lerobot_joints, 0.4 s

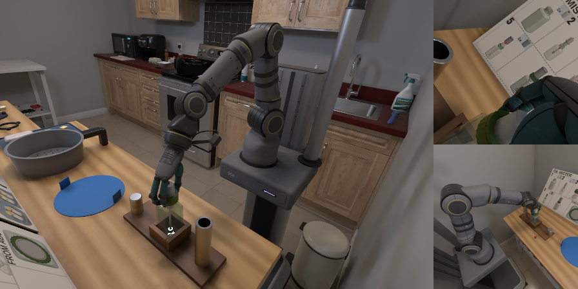R joints 25 7 19 117 23 23 -37, 499 -7 143, -1 0 -100, 98 20 -1, 37, tips 13 14 104, 18 63 106, 3 64 105. Torso joints 580. Base. Camera 770 317 500, -72 -53 -46, -62 78 7
{"j1.pos": 24.9, "j2.pos": 7.2, "j3.pos": 18.8, "j4.pos": 117.1, "j5.pos": 22.8, "j6.pos": 22.7, "j7.pos": -36.8, "grip.pos": 46, "thumb_x.pos": 12.7, "thumb_y.pos": 13.7, "thumb_z.pos": 104.4, "index_x.pos": 17.7, "index_y.pos": 63.0, "index_z.pos": 105.5, "middle_x.pos": 2.9, "middle_y.pos": 63.5, "middle_z.pos": 105.3, "t1.pos": 579.5, "forward.pos": 0.0, "left.pos": 0.0, "turn_left.pos": 0.0}

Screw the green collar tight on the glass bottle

{"j1.pos": -11.0, "j2.pos": 6.2, "j3.pos": -8.3, "j4.pos": 117.9, "j5.pos": -31.6, "j6.pos": 25.1, "j7.pos": 48.6, "grip.pos": 27, "thumb_x.pos": 14.7, "thumb_y.pos": 29.7, "thumb_z.pos": 101.4, "index_x.pos": 17.7, "index_y.pos": 53.6, "index_z.pos": 103.5, "middle_x.pos": 3.9, "middle_y.pos": 57.5, "middle_z.pos": 104.3, "t1.pos": 579.2, "forward.pos": 0.2, "left.pos": 0.2, "turn_left.pos": 0.0}
